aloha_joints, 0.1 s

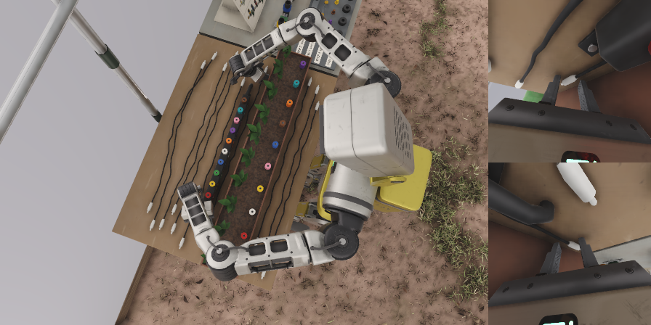R joints 85 37 -122 73 -92 90 -22, 424 -362 18, -38 -45 -81, 85 -53 -10, 35. L joints 85 33 -123 75 -91 90 -20, 424 328 18, -36 46 -81, -87 -49 10, 35. Torso joints 478. Base. Camera 291 255 1135, 7 -19 -98, -94 -34 0
[1.491, 0.581, -2.144, 1.304, -1.580, 1.570, -0.343, 0.32, 1.480, 0.643, -2.133, 1.268, -1.602, 1.571, -0.391, 0.32, 0.478, 0.000, 0.000, 0.000]

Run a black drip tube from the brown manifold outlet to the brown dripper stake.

[1.488, 0.579, -2.144, 1.298, -1.578, 1.568, -0.348, 0.32, 1.472, 0.641, -2.132, 1.257, -1.597, 1.564, -0.401, 0.32, 0.478, 0.000, 0.000, 0.000]
